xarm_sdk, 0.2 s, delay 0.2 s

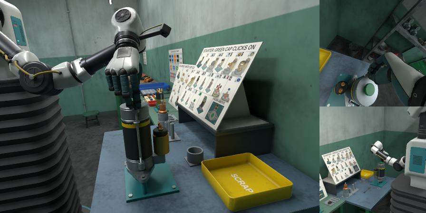R 486 -487 252, 2 -2 -100, -26 -96 1, 1, tips 15 38 124, 24 53 125, 6 54 124, -10 40 63, -21 39 57. Base. Camera 460 -960 361, 17 95 -25, 98 -20 -7
arm.set_servo_cartesian([486.3, -487.0, 251.7, 179.3, -1.6, -15.3])
arm.set_gripper_position(6)
arm.move_thumb(15.0, 37.7, 124.4)
arm.move_index(23.8, 53.2, 125.2)
arm.move_middle(5.7, 53.6, 124.5)
arm.move_ring(-9.5, 40.4, 62.9)
arm.move_little(-20.7, 39.2, 56.6)
base.move(0.0, 0.0, 0.0)

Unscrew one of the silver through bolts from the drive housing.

arm.set_servo_cartesian([484.8, -488.7, 249.0, 178.7, -0.6, 20.8])
arm.set_gripper_position(0)
arm.move_thumb(15.8, 50.6, 120.1)
arm.move_index(22.7, 48.1, 123.5)
arm.move_middle(5.6, 50.7, 123.0)
arm.move_ring(-9.5, 40.4, 58.9)
arm.move_little(-19.8, 38.9, 54.3)
base.move(0.0, 0.1, 0.0)
